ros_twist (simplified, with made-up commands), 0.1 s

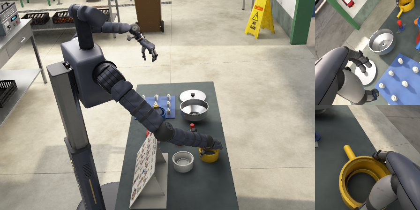R 543 -324 38, -6 31 -95, 97 23 2, 96, tips 18 -14 121, 21 116 118, 4 109 124, -13 107 122, -28 103 102. L 540 342 365, -2 -2 -100, -57 82 0, 47, tips 15 -15 124, 24 -78 126, 6 -78 126, -10 -40 66, -21 -39 60. Base. Camera -337 -1480 1336, 37 74 -55, 87 -49 -7

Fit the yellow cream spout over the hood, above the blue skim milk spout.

right_twist: {linear: {x: -0.013, y: 0.032, z: 0.103}, angular: {x: 0.01, y: 0.00, z: 0.18}}
right_gripper: {position: 0.096}
right_thumb: {thumb_x: 0.000, thumb_y: 0.000, thumb_z: 0.000}
right_index: {index_x: 0.000, index_y: 0.000, index_z: 0.000}
right_middle: {middle_x: 0.000, middle_y: 0.000, middle_z: 0.000}
right_ring: {ring_x: 0.000, ring_y: 0.000, ring_z: 0.000}
right_little: {little_x: 0.000, little_y: 0.000, little_z: 0.000}
left_twist: {linear: {x: 0.000, y: 0.000, z: 0.000}, angular: {x: 0.00, y: 0.00, z: 0.00}}
left_gripper: {position: 0.047}
left_thumb: {thumb_x: 0.000, thumb_y: 0.000, thumb_z: 0.000}
left_index: {index_x: 0.000, index_y: 0.000, index_z: 0.000}
left_middle: {middle_x: 0.000, middle_y: 0.000, middle_z: 0.000}
left_ring: {ring_x: 0.000, ring_y: 0.000, ring_z: 0.000}
left_little: {little_x: 0.000, little_y: 0.000, little_z: 0.000}
cmd_vel: {linear: {x: 0.000, y: 0.000}, angular: {z: 0.00}}
